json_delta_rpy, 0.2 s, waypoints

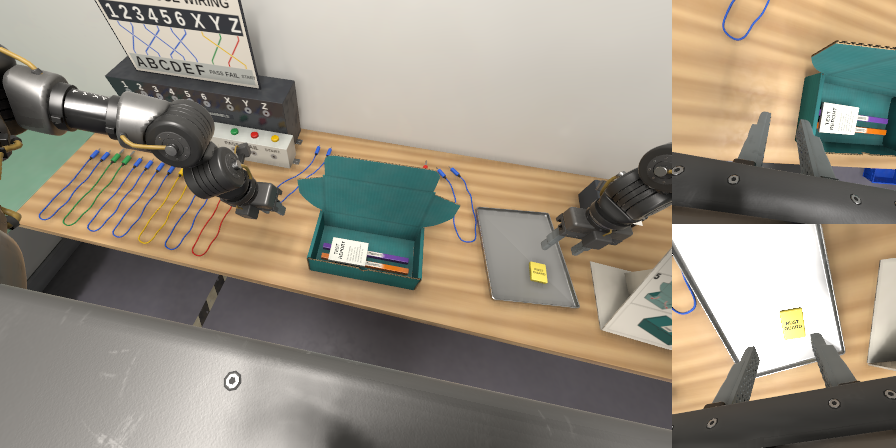R 535 -446 128, 1 2 -100, -1 -100 -2, 58. L 473 234 179, 34 -21 -92, -7 -98 20, 30. Base. Camera 118 13 742, 52 10 -85, 20 -98 0

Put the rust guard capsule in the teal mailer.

{"right": {"position": {"x": 2.7, "y": -12.9, "z": 0.3}, "rotation": {"roll": -0.6, "pitch": 0.3, "yaw": -2.4}}, "left": {"position": {"x": 0.6, "y": 0.2, "z": 0.0}, "rotation": {"roll": 0.2, "pitch": 0.0, "yaw": 0.3}}}
